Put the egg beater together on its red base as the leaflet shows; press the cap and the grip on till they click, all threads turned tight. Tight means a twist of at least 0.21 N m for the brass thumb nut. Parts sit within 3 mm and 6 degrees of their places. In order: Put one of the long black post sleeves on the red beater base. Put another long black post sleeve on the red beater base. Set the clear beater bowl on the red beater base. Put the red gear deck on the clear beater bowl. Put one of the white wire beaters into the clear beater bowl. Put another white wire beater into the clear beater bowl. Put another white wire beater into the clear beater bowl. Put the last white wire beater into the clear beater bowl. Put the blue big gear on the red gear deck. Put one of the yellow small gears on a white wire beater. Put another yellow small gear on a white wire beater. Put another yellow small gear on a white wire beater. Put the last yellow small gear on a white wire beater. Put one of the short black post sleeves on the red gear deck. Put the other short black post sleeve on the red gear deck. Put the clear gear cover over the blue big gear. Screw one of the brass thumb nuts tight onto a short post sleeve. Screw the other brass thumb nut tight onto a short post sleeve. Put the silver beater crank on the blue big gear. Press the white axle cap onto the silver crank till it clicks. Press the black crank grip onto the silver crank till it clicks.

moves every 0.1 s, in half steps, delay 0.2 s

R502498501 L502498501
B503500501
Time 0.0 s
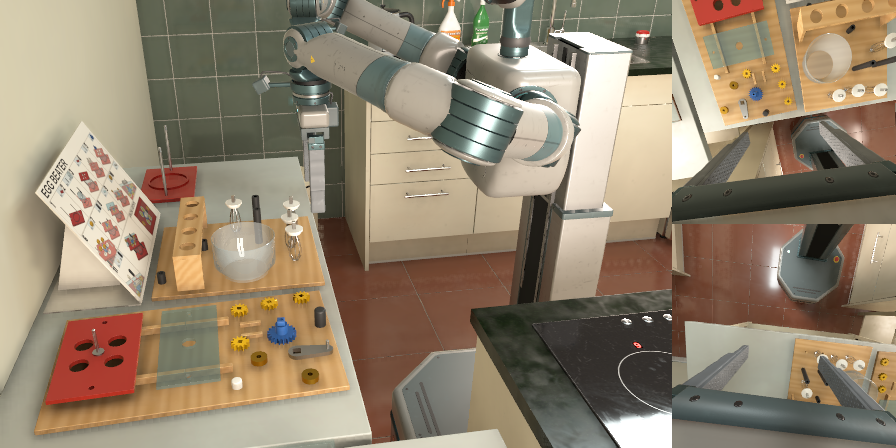C527 R483620631500600500512500401128e498565714 L490621519500600500488500599128e550567459

B512499504
B525499508
B536499511
B543499513
B546499514
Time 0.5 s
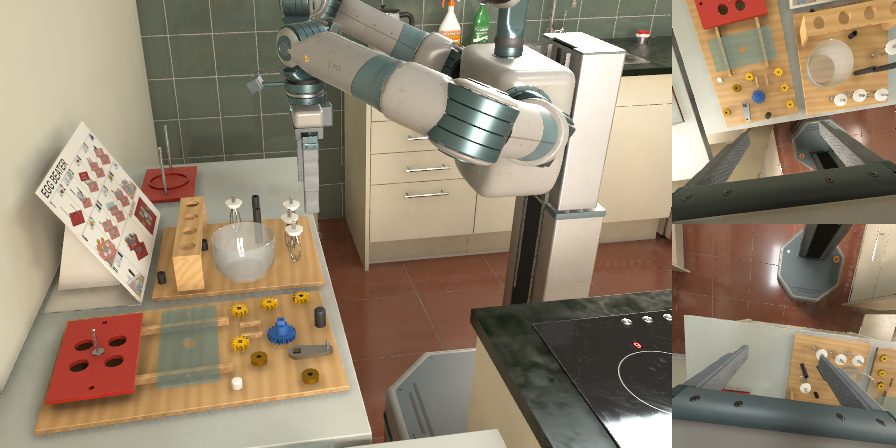C527 R474619628500600500514500401128e486565710 L483621515500600500486500599128e543567457

B546499515
B542499514
B535498511
B525499508
B513500505
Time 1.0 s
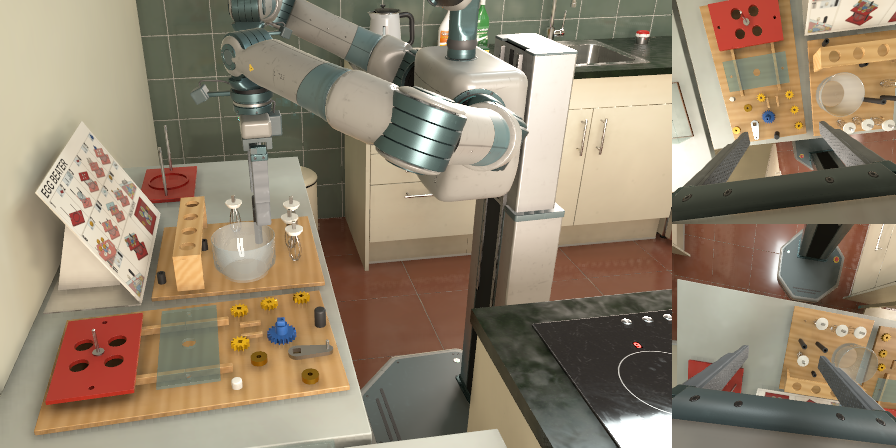C527 R447620617501600500520500402128e458565701 L463622505500600500480500598128e528567451

hold
hold
hold
hold
hold
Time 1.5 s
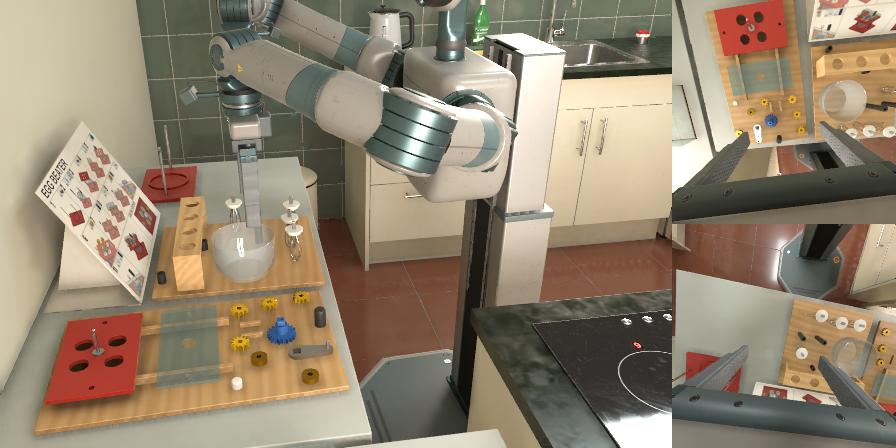C527 R447619616500600500520500402128e454565700 L463621505500600500480500598128e527567450

hold
hold
hold
hold
hold
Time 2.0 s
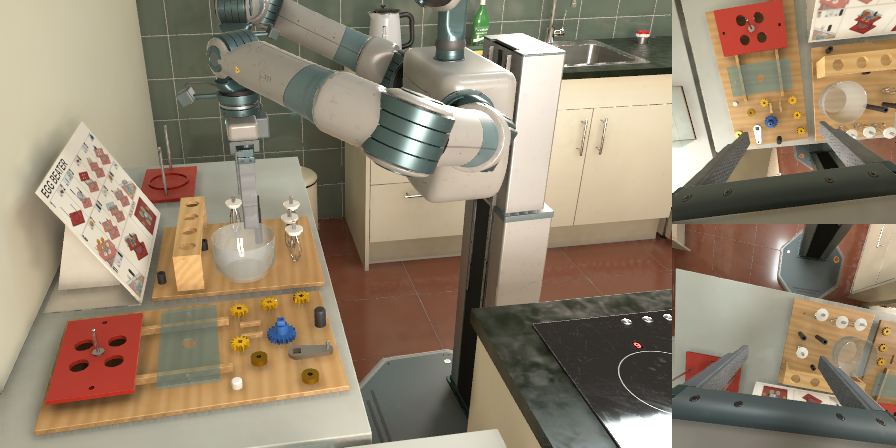C527 R446620616500600500520500402128e454565700 L462621504500600500480500598128e526567450

hold
R503512491 L508498495500494500500
R507530481500500500460 L518498485500486500500
R510558467500500500460 L532496471500474500500
R511582457500500500460 L540498461500466500500
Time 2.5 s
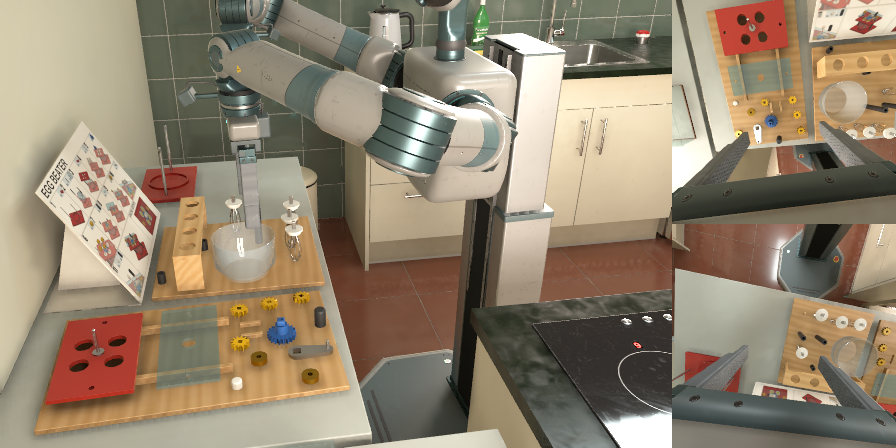C527 R446623614500600500520500402105e453566698 L464621503500600500475500597128e527568450

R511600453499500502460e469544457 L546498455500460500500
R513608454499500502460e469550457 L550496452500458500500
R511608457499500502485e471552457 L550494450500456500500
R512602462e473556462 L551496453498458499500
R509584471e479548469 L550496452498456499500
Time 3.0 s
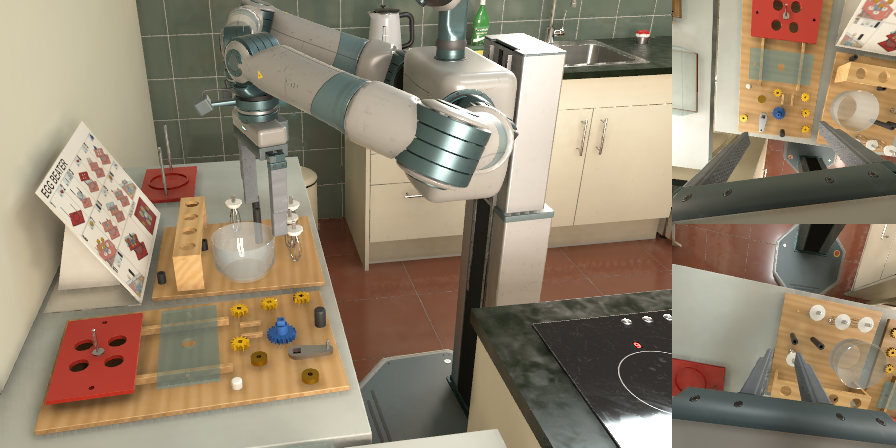C527 R448642605500600501520501402036e447575690 L472621494500600501450499587128e539570444

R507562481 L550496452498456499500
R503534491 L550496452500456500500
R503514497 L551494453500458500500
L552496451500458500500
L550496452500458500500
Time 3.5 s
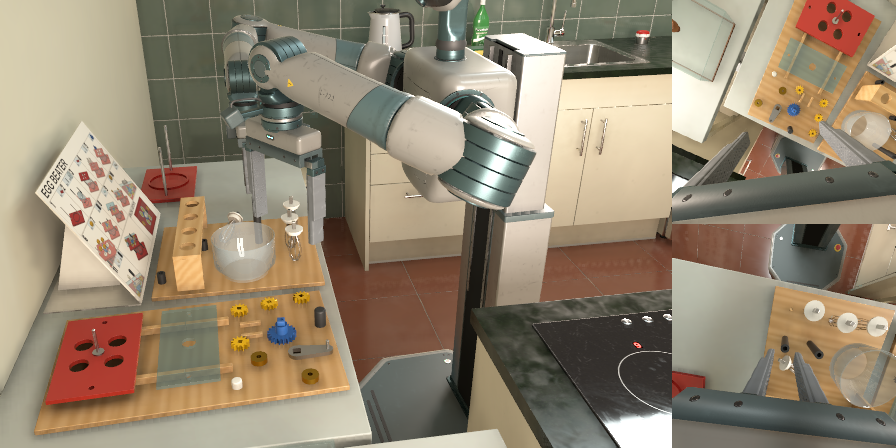C527 R449655601500600500520500402036e444582685 L482621483500600500425500566128e552575439

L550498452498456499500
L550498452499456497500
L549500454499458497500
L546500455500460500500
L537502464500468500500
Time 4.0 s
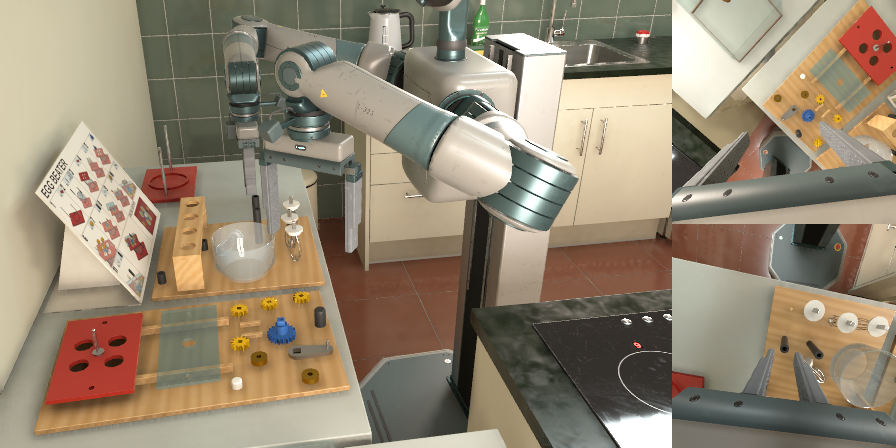C527 R449655601500600500520500402036e444582685 L494621471500600500407500536128e564582436

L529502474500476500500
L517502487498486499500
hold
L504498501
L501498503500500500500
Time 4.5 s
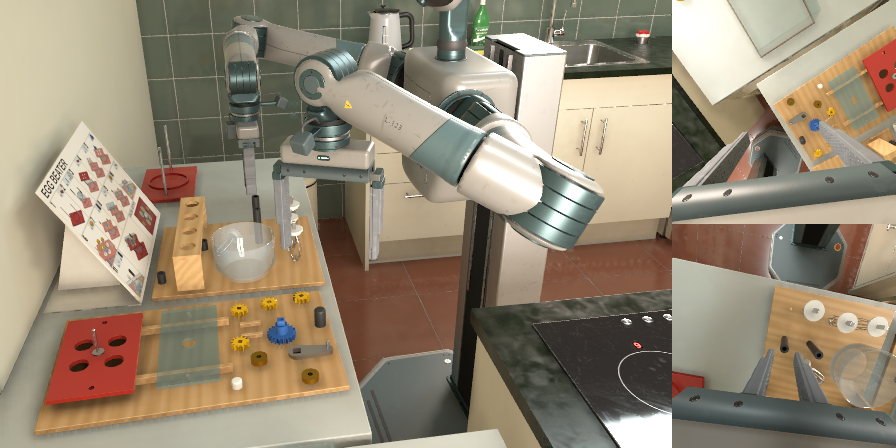C527 R449655600500600500520500402036e444582685 L498621466500600500403500523128e571586435

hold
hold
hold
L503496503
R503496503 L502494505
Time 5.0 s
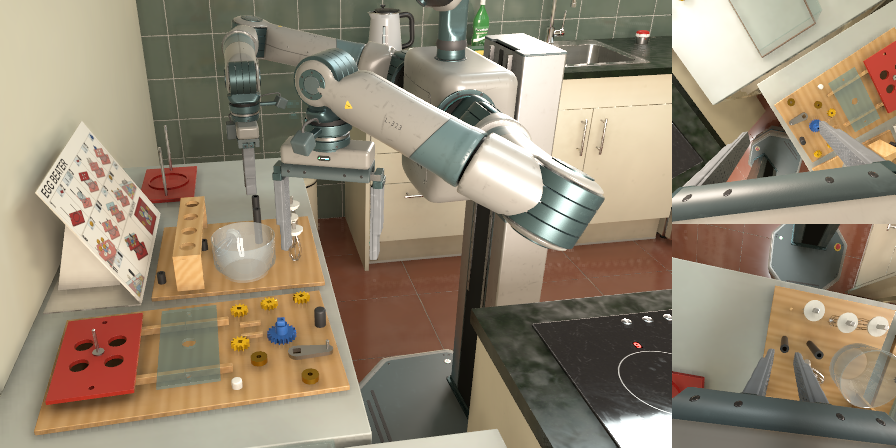C527 R449655600500600500520500402036e444582685 L498622466500600500403500522128e571586435

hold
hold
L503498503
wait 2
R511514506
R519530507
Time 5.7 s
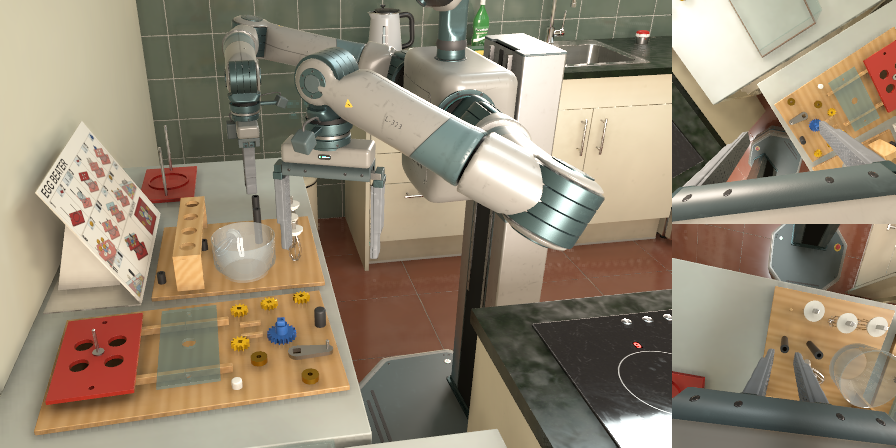C527 R449655601500600500520500402036e444582685 L498621467500600500403500523128e571586435

R517550506
R509558503
R506554502
R503540503
R503522503
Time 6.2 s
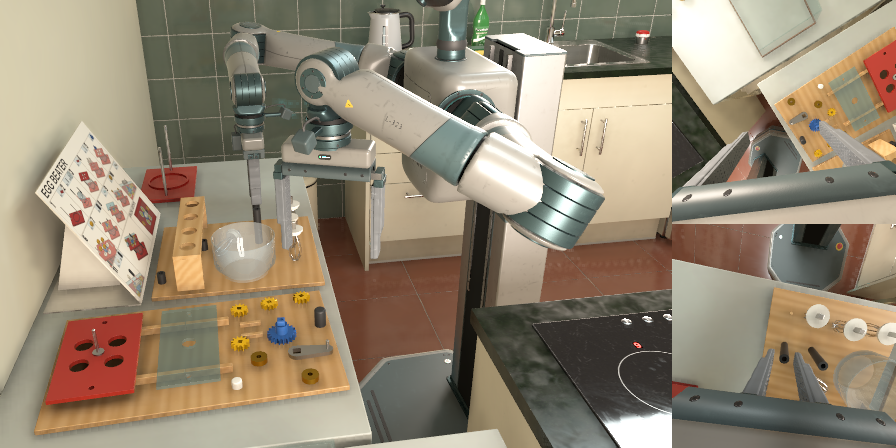C527 R451664601500600500520500402036e443588685 L498621467500600500403500523128e571586435

R501508503498500499500
hold
hold
hold
R502500501500500500464
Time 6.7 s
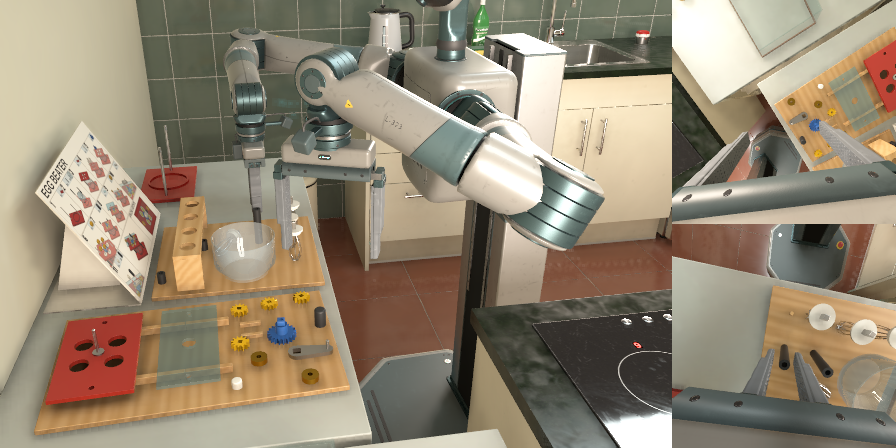C527 R451667601500600500520500402036e443590686 L498621467500600500403500523128e571586435

hold
hold
hold
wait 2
R501480503
R498458506e505472504
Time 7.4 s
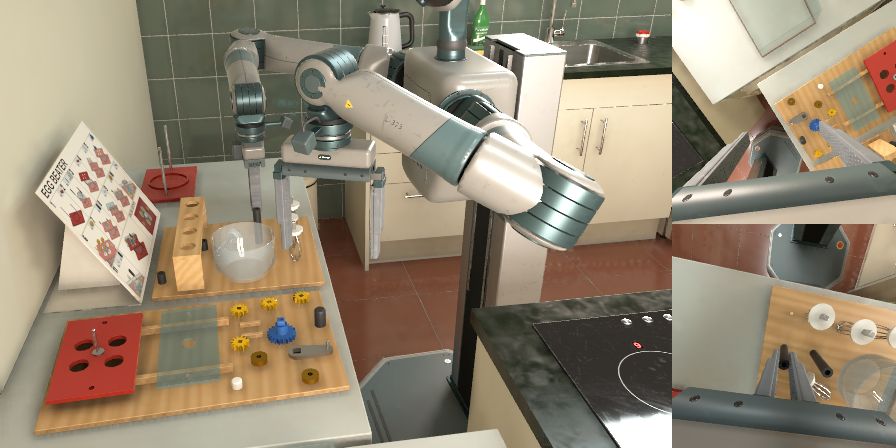C527 R451667601500600500520500402017e443590685 L498621467500600500403500523128e571586435

R475438523e512460519
R447428540
R424428557
R412430566
R407434568
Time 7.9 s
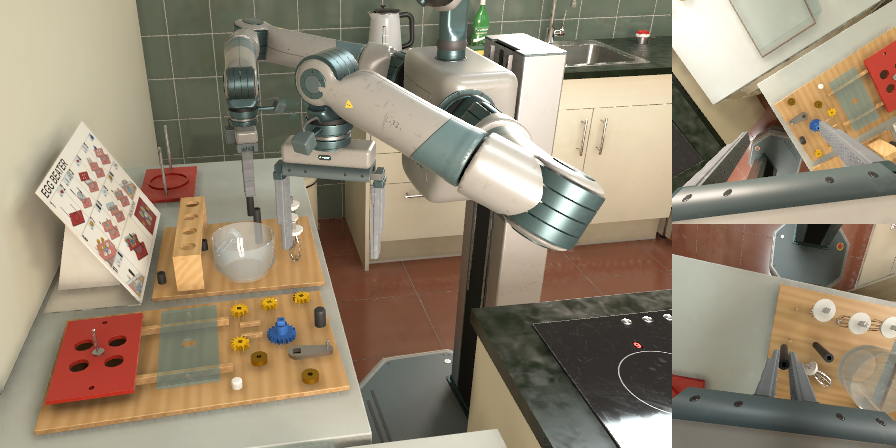C527 R444656606500600500520500402017e445583692 L499621466500600500403500523128e571586435

R405438567
R405440567
R404442569
R403444571
R403446573e510482512
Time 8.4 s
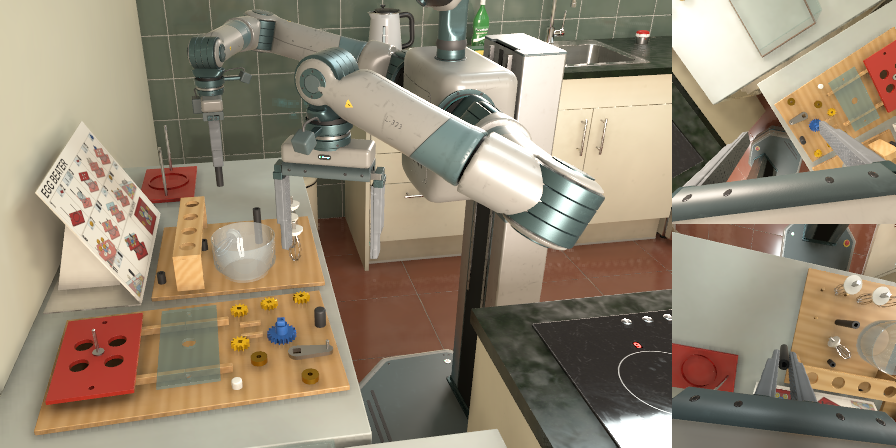C527 R423643620501600499520499402017e450580701 L498621466500600500403500523128e571586435

R401446572
R401448572
R401450572
R400454574
R399460571
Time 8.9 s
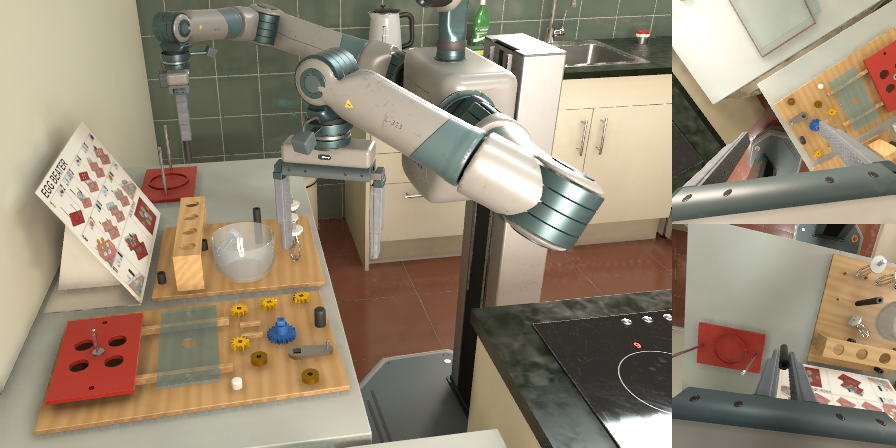C527 R402631635501600499520499402017e452577704 L498621467500600500403500523128e571586435

R404468569
R422480556
R441490544
R467496526
hold
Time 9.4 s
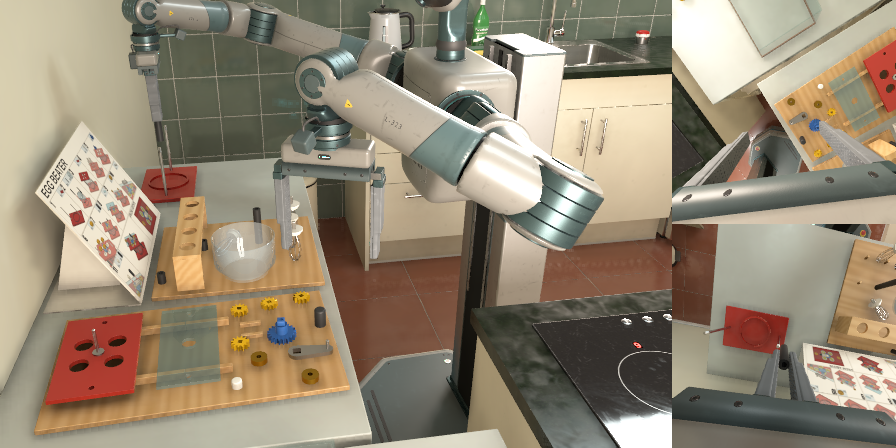C527 R383625648501600499520499402017e450576699 L498621467500600500403500523128e571586435

hold
hold
R508510501
R515522501
R516530502
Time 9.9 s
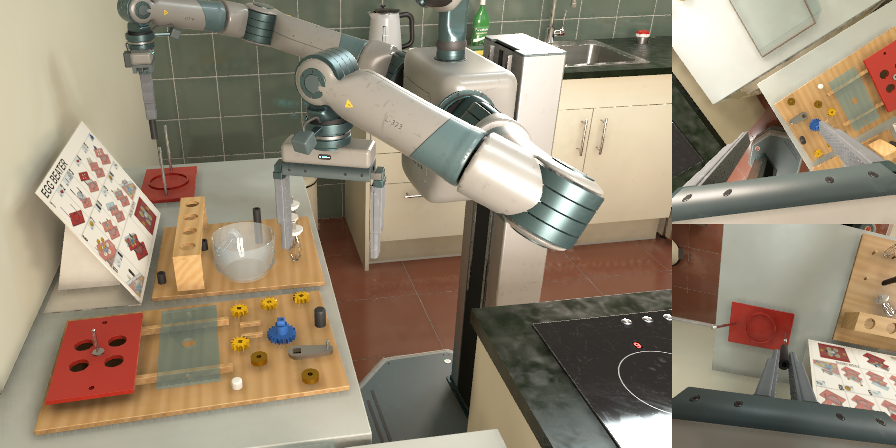C527 R381626650500600500520500402017e450576698 L498621467500600500403500523128e571586435

R512528502
R508526503
R506522502
R504514501
hold
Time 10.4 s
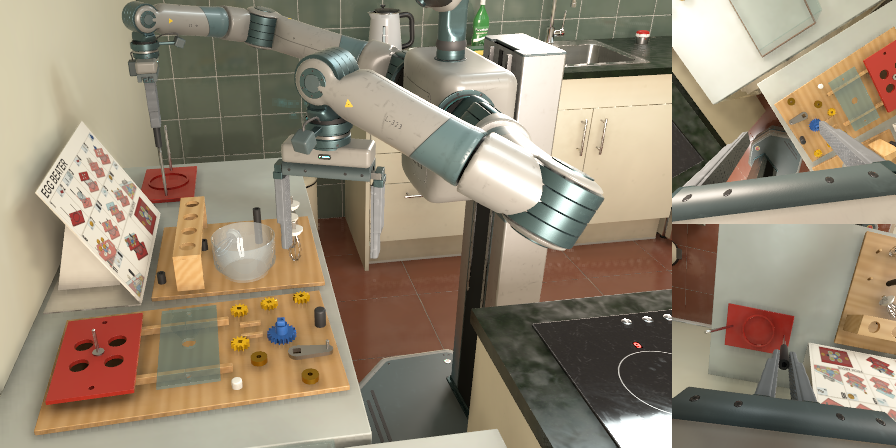C527 R383632650500600500520500402017e450579701 L498621467500600500403500523128e571586435

hold
hold
R502516501e496500494
R502534501e496510499
R501560503
R501578503
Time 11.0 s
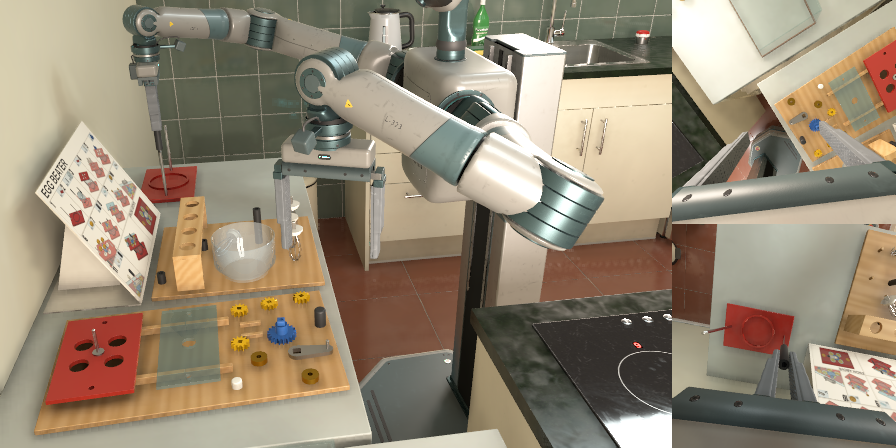C527 R383635650500600500520500402017e450580702 L498621467500600500403500523128e571586435

R500612504
R499624504
R501598503
R504584501
R504570501
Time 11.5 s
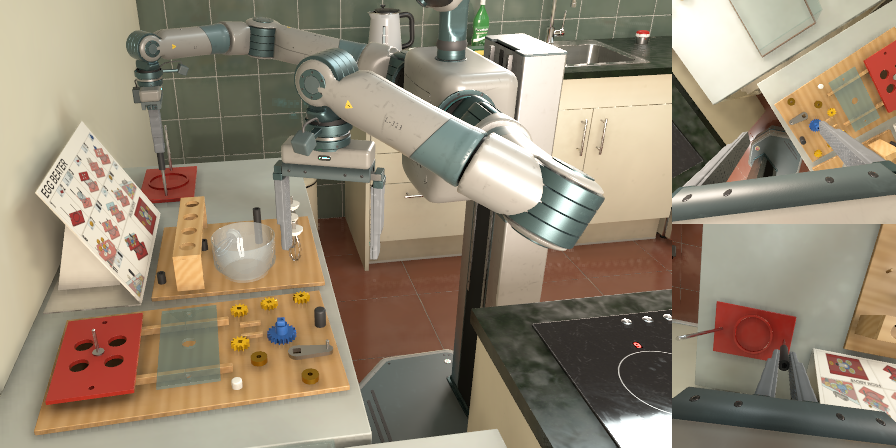C527 R383654650501600500520499402017e449589704 L498621467500600500403500523128e570586436

R502554501
R501536503
R501522503500500500500
R501512503
R502506501500500500519
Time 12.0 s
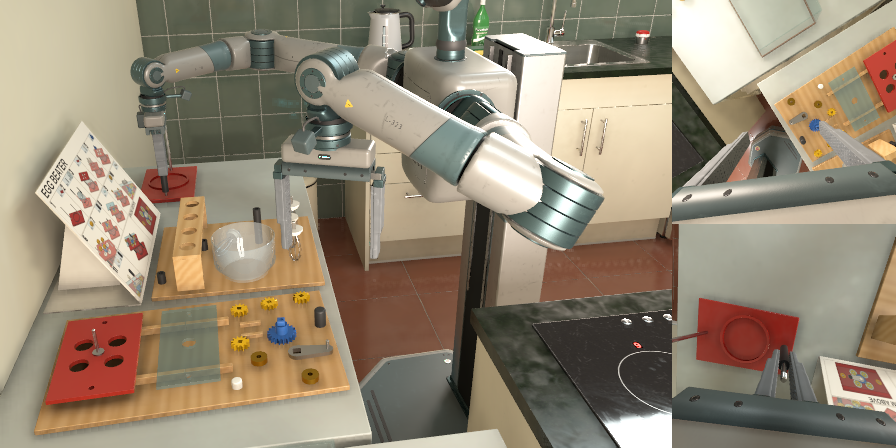C527 R383666650500600500520500402017e449595705 L498621467500600500403500523128e571586435

R502500501
hold
hold
hold
hold
R502478501
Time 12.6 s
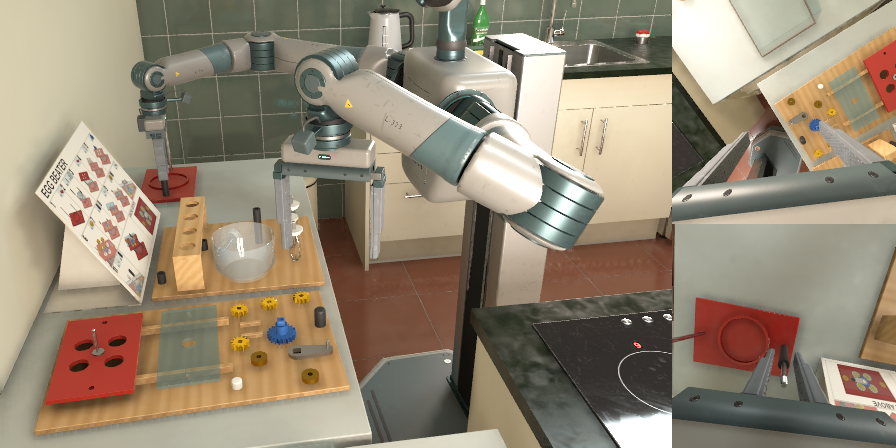C527 R383666650500600500520500402036e449595704 L498621467500600500403500523128e571586435

R502454501
R502420501
R504394501e499448487
R508376496e503436486
R517376489500502500500
R541400464500504500500
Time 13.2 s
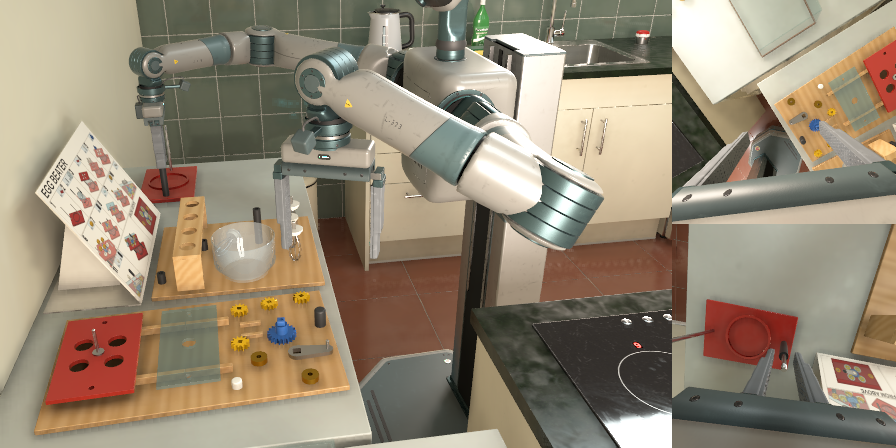C527 R383653650500600500520500402036e450587704 L498621467500600500403500523128e571586435

R565432439500506500500
R585466420500506500500
R594488413500506500500
R597504410501506498500
R600514409501506498500e489496472
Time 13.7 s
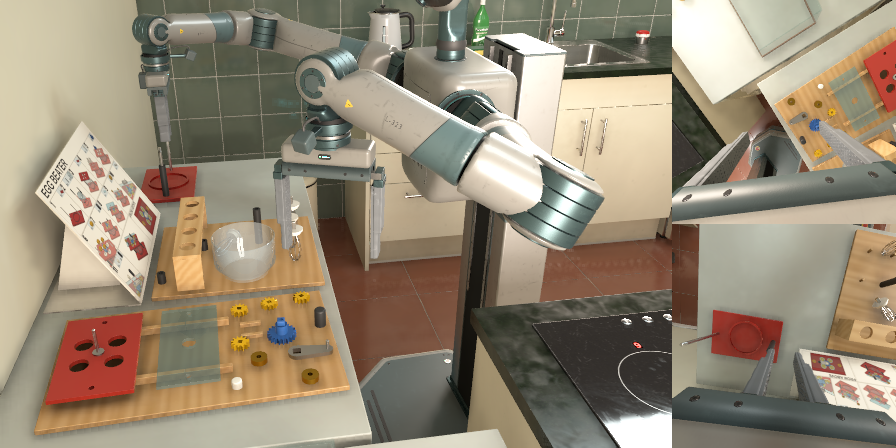C527 R396636637499600500516500401036e450579702 L498621467500600500403500523128e571586435

R598520408499506497500e488494468
R597524410498506499500
R597526410498506499500
R597530410498506499500
R596532412499508497500
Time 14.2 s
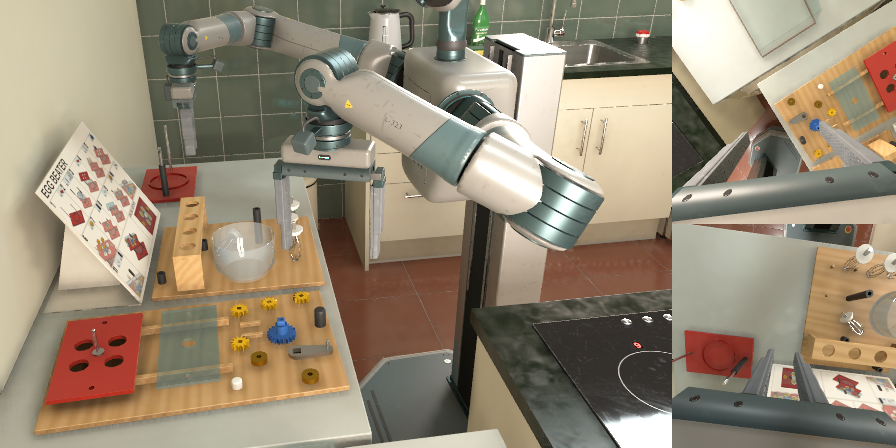C527 R417640617499600500512501401036e448578696 L498621467500600500403500523128e571586435

R596534414499508497500
R596536414498506499500e480502428
R594538413498506499500e481502425
R593538415498506499500
R587538419498506499500
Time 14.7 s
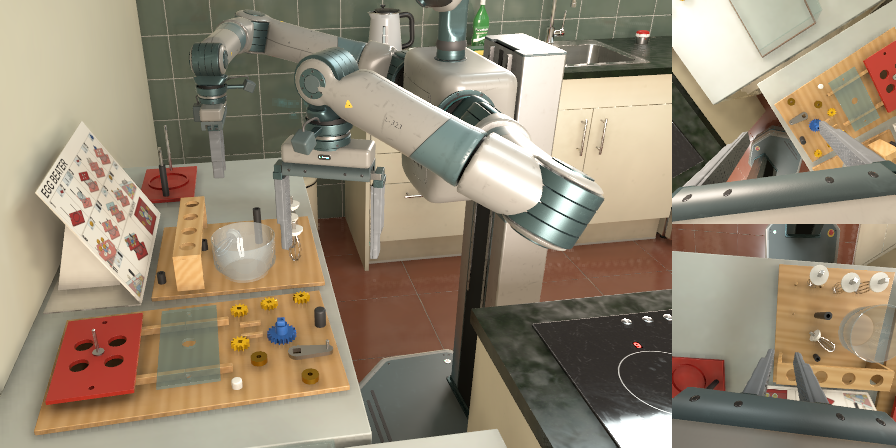C527 R435647599500600501507501400036e444578682 L498621466500600500403500523128e571586435

R571532435
R553524454498504499500
R532514476
hold
R504500500
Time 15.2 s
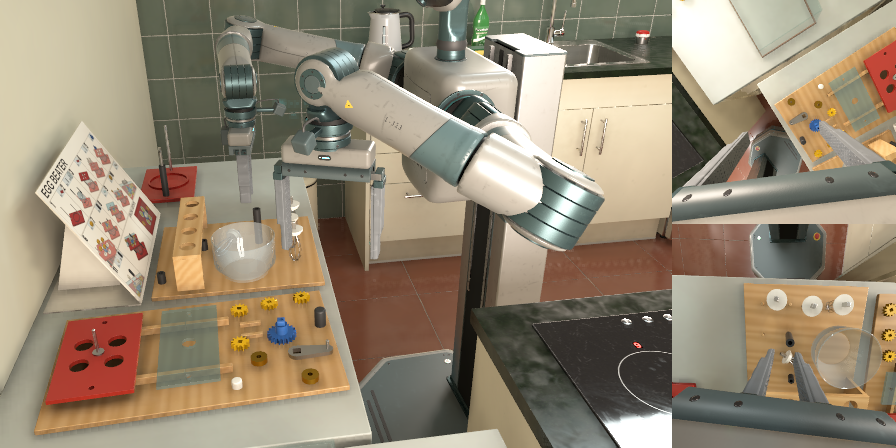C527 R450654584500600500503500400036e441580669 L498621466500600500403500522128e570586435

hold
hold
hold
R510508502
R518518504
R519532505
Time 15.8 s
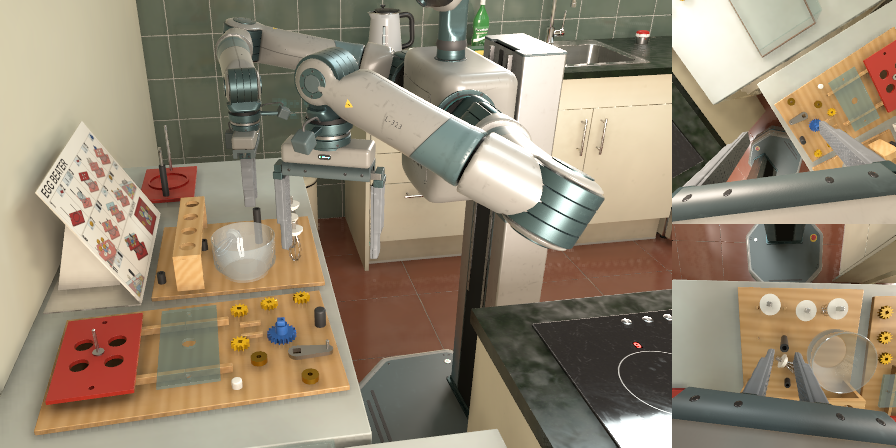C527 R451655583500600500503500400036e441581668 L498621466500600500403500523128e571586435

R514542503
R508546503
R504544501
R503536503e497520490
R501526503
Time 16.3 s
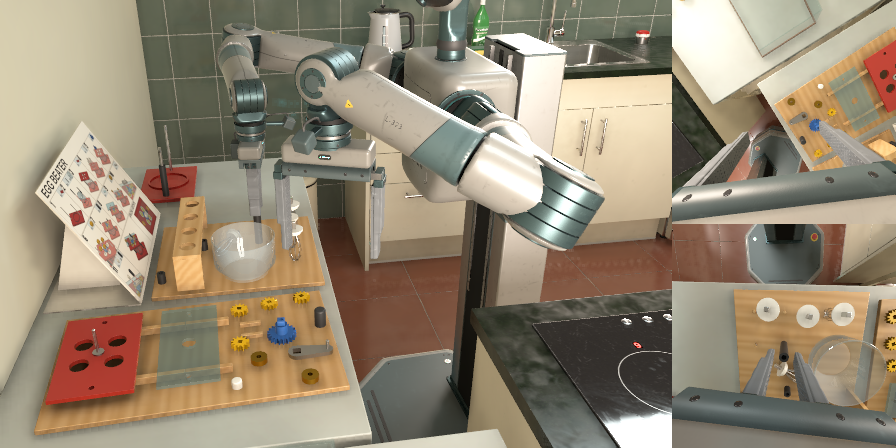C527 R454663584500600500503500400036e440586667 L498621467500600500403500523128e571586435

R503514503500500500500
hold
hold
R501498503500500500464
hold
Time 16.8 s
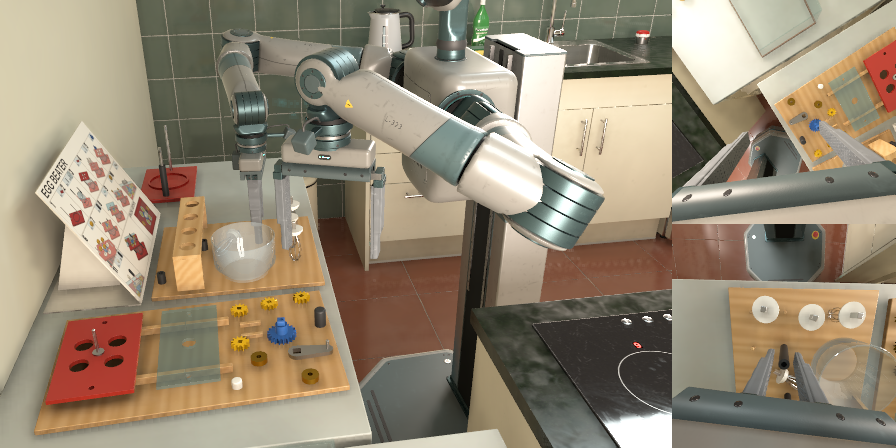C527 R454667584500600500503500400036e440587667 L498621467500600500403500523128e571586435

hold
hold
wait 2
R501478503
R497458508
R479442535
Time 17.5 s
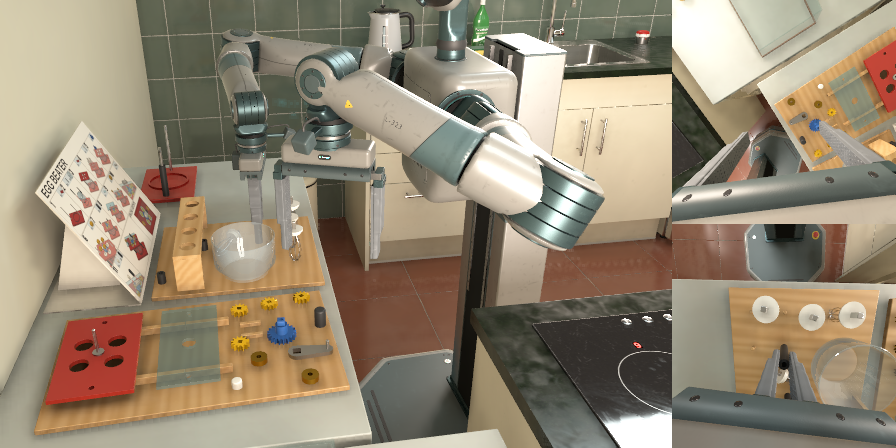C527 R454667584500600500503500400017e440587667 L498621467500600500403500523128e571586435

R457440565
R439442590500502500500
R431448600e523478598
R427450605
R427452605502502501500
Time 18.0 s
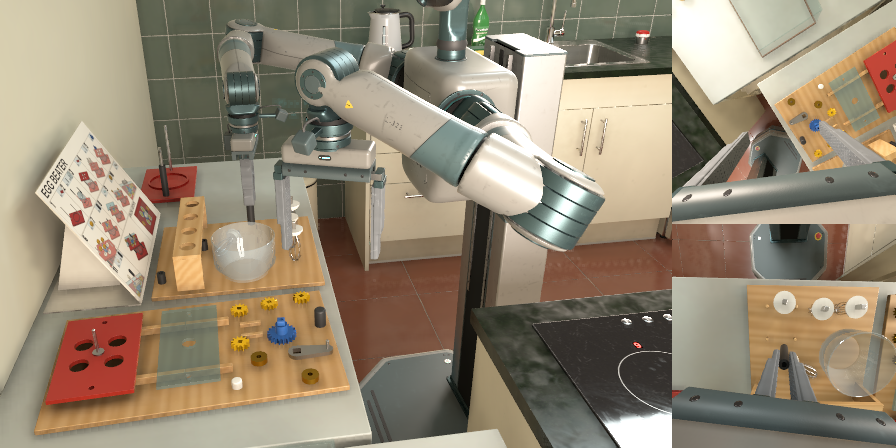C527 R446656594500600499502499400017e443582682 L498621467500600500403500523128e570586435

R427454605
R427456605502502501500
R426458607502504501500
R426460607e533492567
R426460607
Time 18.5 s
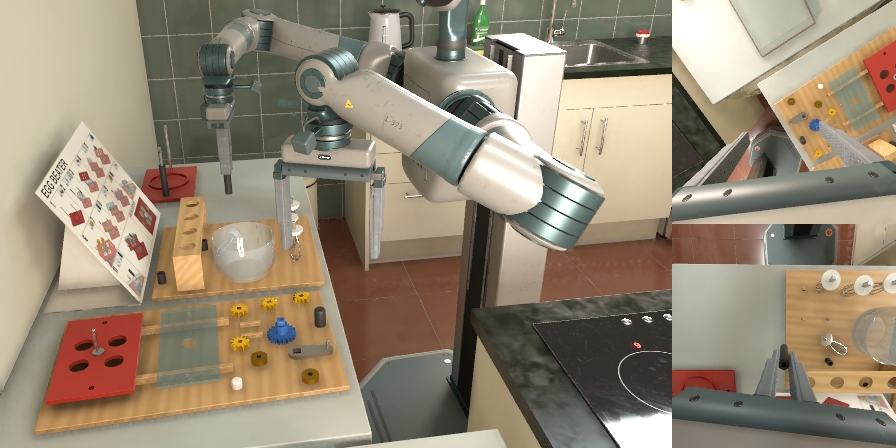C527 R430646616500600500501500400017e450580701 L498621466500600500403500523128e571586435

R426460607
R426462609500502500500
R426462609
R426462609502504501500
R426464609e518494526
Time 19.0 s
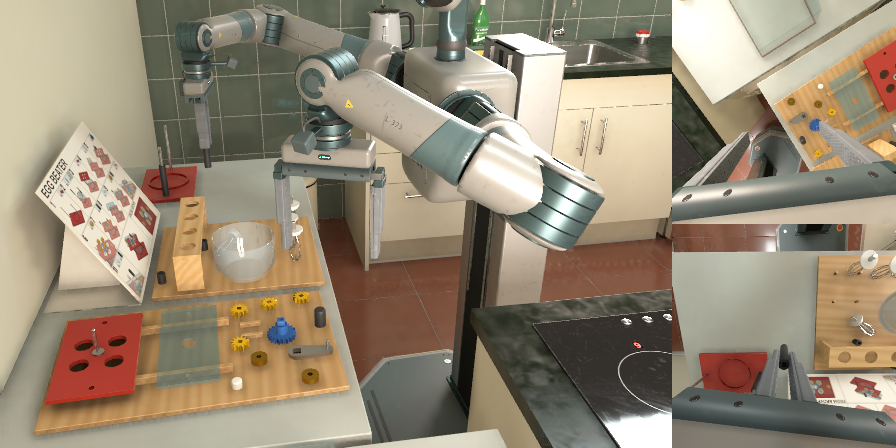C527 R414638639501600500499500400017e457579714 L498621467500600500403500523128e571586435

R426464607e515490518
R424466606501502503500e510492512
R424468606e505494504
R424470608501502503500
R423472610502502501500
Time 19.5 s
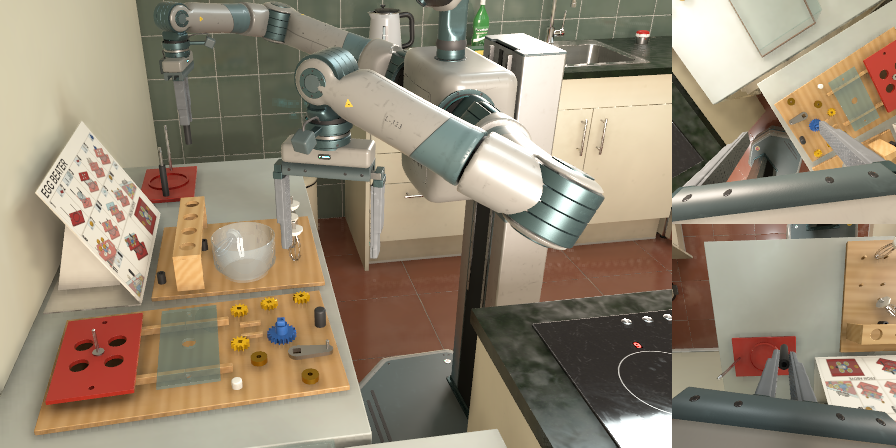C527 R397631662501600500498500400017e460578718 L498621467500600500403500523128e571586435

R426476609502502501500
R426482607502502501500
R428486601
R441494585501502503500
R456498562
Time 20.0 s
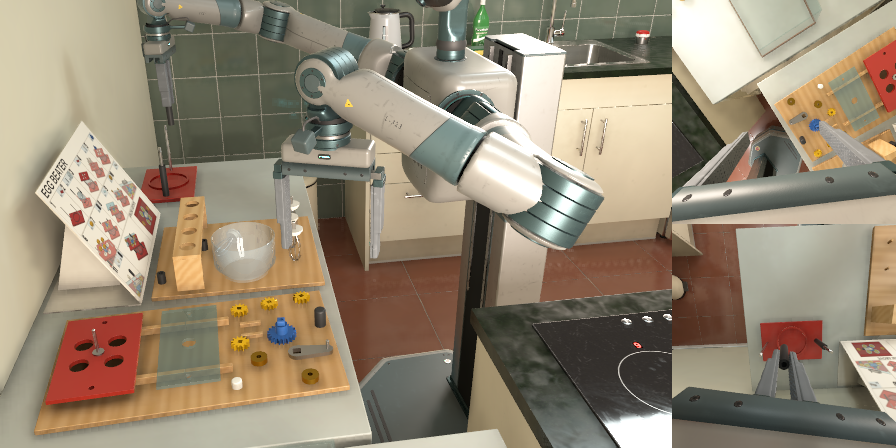C527 R381626685501600499496499400017e457577714 L498621467500600500403500523128e571586435

R476502536
R490500516
hold
hold
hold
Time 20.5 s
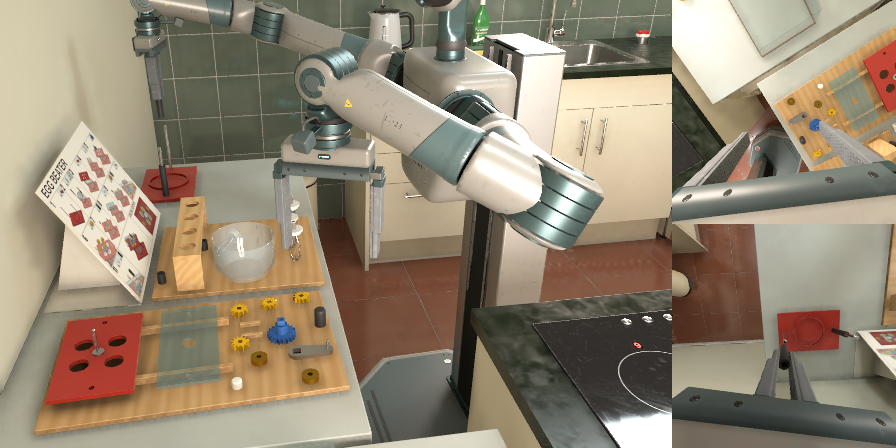C527 R373626696500600500496500400017e455577710 L498621467500600500403500523128e571586435

hold
hold
R503498499
hold
R503498499
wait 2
R509510499
R516522497500502500500
R518528498
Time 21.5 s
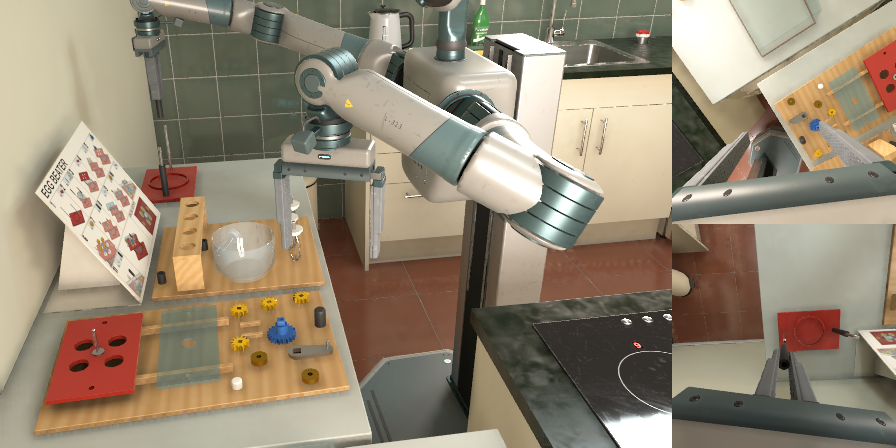C527 R373626695500600500496500400017e455578711 L498621467500600500403500523128e571586435

R513528499
R509524499
R504520500 L502498501
R503512499
hold
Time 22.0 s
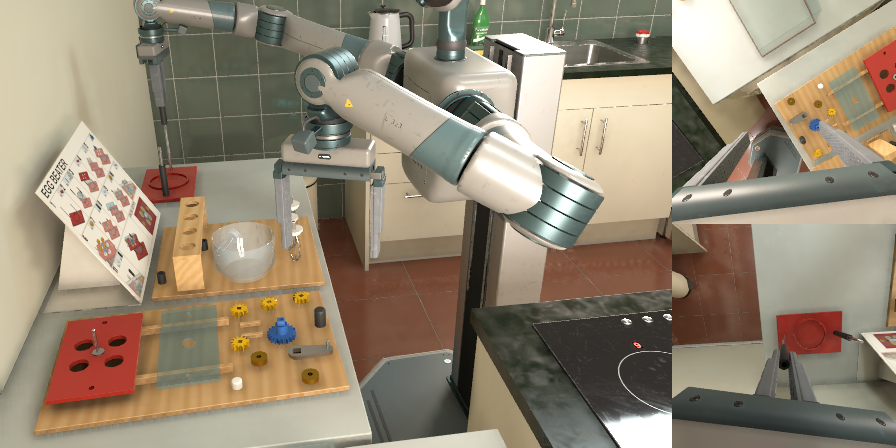C527 R376631695500600500495500400017e457581715 L498621467500600500403500523128e571586435

R503502499
hold
hold
hold
R502514501
R502534501
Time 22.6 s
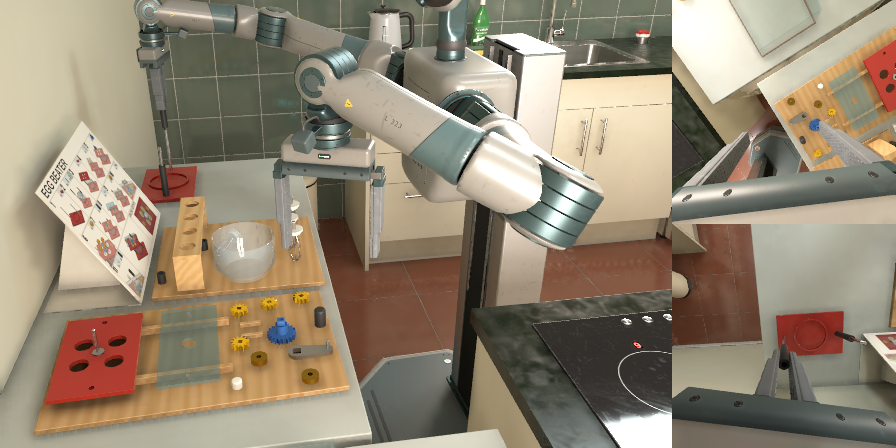C527 R376633695500600501495501400017e457581715 L498621467500600500403500523128e571586436

R502560501
R502578501e502532511
R502612501
R500628500
R503602499
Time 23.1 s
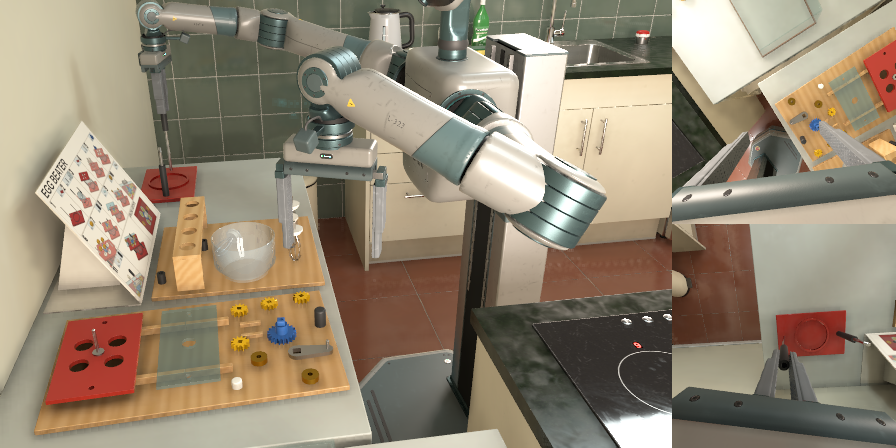C527 R376641695499600501494501400017e457586717 L499621466500600500403500523128e571586435

R503584499
R503568499
R503552499
R503534499
R503522499
